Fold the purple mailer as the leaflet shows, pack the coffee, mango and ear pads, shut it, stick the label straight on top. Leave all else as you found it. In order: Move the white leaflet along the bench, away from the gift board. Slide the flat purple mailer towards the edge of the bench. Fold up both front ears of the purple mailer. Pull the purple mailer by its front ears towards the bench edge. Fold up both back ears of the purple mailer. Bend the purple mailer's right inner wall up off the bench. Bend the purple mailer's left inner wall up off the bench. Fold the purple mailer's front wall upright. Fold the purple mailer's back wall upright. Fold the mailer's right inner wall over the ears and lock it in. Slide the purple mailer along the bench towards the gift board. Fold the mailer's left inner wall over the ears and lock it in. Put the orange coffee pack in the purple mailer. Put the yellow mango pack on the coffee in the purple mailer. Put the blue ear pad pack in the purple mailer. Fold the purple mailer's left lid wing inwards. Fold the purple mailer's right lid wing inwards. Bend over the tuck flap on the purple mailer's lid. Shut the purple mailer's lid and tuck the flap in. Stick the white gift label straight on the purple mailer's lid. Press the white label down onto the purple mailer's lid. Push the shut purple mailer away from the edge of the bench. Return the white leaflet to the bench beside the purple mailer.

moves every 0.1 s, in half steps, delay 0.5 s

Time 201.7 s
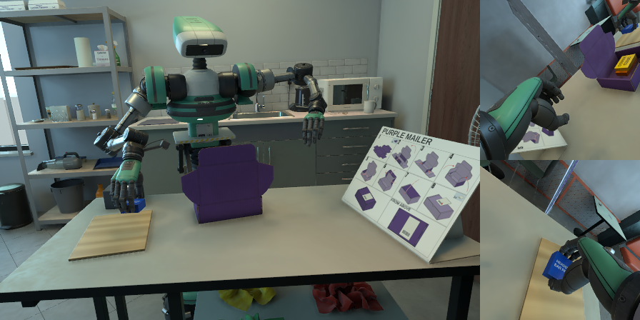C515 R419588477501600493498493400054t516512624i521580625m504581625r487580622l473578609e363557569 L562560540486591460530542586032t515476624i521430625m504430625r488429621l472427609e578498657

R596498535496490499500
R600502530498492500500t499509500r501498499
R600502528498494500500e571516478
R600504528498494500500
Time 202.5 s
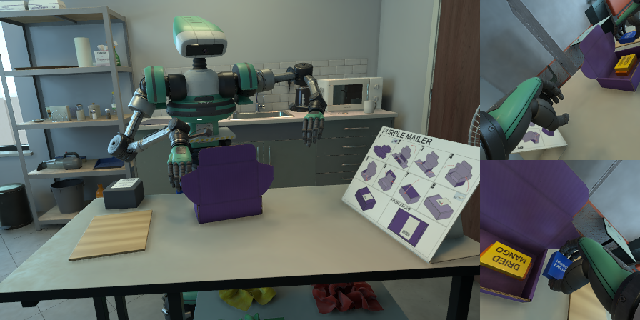C515 R456583501503599487516487402054t515512624i521580625m504581625r487580622l473578609e378565569 L562560540486591460530542586032t515476624i521430625m504430625r488429621l472427609e578498657

R600504528496492499500e576494493
R594502527e571490494
R558500516499496498500
R519500507
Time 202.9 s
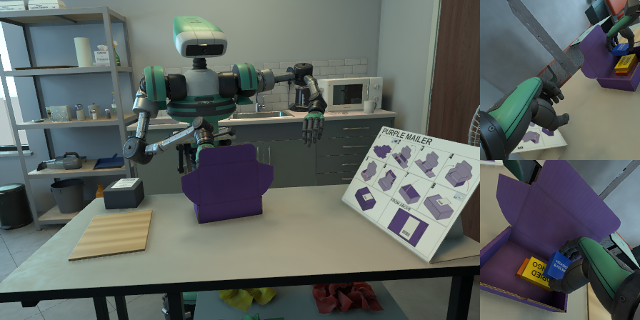C515 R478584507503599486520485403054t515512625i521580625m504581625r488580621l473578609e395567566 L562560540486591460530542586032t515476624i521430625m504430625r488429621l472427609e578498657

hold
hold
hold
hold
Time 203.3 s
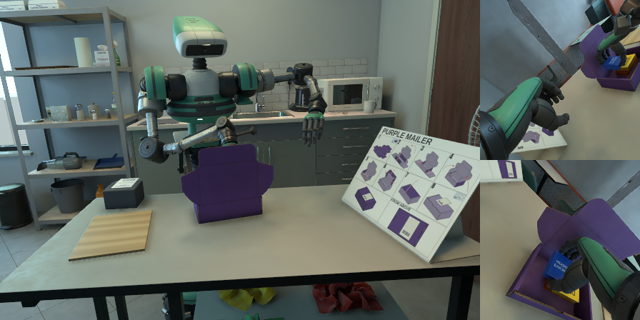C515 R500584513504599484524483404054t515512625i521580625m504581625r488580621l473578609e412566564 L562560540486591460530542586032t515476624i521430625m504430625r488429621l472427609e578498657

R501528494515502506500
R500558490529502509500
R500572492525500508500
R499572496514500503500
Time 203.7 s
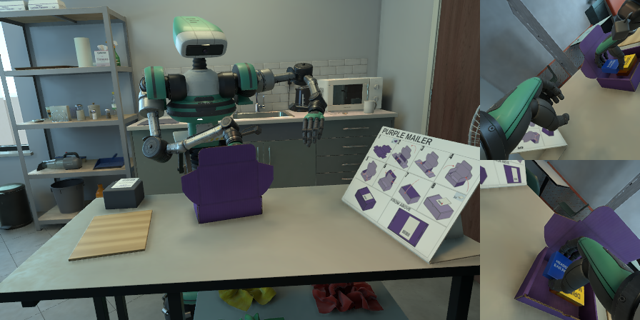C515 R502585514505598483526483405054t515512625i521580625m504581625r488580621l473578609e413566565 L561559540486591460530542586032t515476624i521430625m504430625r488429621l472427609e578498657

R494562499
R490544500
R490528500500500500500
R492516498t500507499i500497500r500499500
